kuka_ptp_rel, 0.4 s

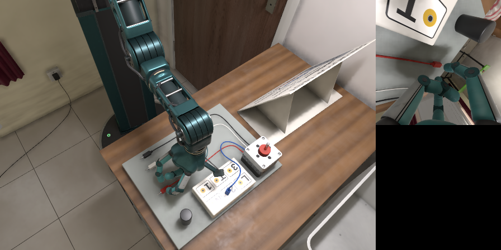R joints -5 33 65 4 -99 83, 573 -38 905, 12 -58 -81, 18 -79 59, 33, tips 0 30 106, 19 11 152, -19 11 152. Torso joints 763. Base. Camera 820 -107 1607, -48 24 -84, 41 91 2

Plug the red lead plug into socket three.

PTP_REL {A1 0.11, A2 -0.51, A3 -1.22, A4 0.03, A5 2.32, A6 -0.80}
